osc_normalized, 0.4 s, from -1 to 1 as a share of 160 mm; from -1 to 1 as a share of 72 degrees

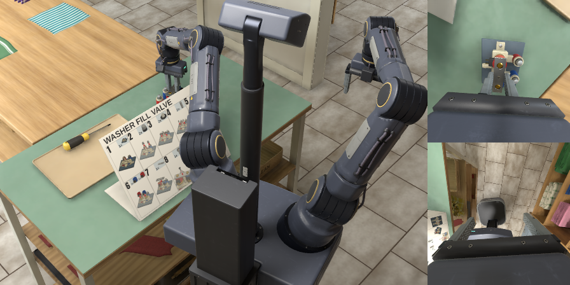R 418 -152 364, 0 0 -100, 0 -100 0, 110. L 456 584 97, 0 0 -100, -11 99 0, 23. Base. Camera -909 -441 1383, 62 39 -68, 51 -86 -2

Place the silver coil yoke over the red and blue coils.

[-0.002, -0.001, 0.001, 0.000, 0.000, 0.000, -1.00, 0.000, -0.002, -0.019, 0.000, 0.000, 0.000, 1.00, 0.000, 0.000, 0.000]
